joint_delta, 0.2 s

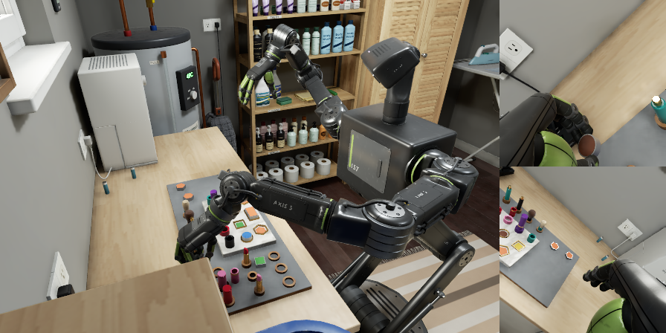R joints 53 109 3 120 115 -96 29, 289 -381 294, 0 -1 -100, 100 0 0, 96, tips 15 -12 123, 21 106 124, 4 106 125, -13 107 122, -28 104 102. L joints 98 20 -89 70 70 -67 42, 669 62 89, 0 1 -100, -98 21 0, 22, tips 15 -28 124, 24 -66 125, 7 -65 125, -10 -40 61, -21 -40 55. Torso joints 342. Camera 786 659 674, -34 -80 -49, -91 41 -3

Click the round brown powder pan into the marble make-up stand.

R502498497501499499501500 L538469490543487439617485t501488497i499506499m499505498r500500498l500500498
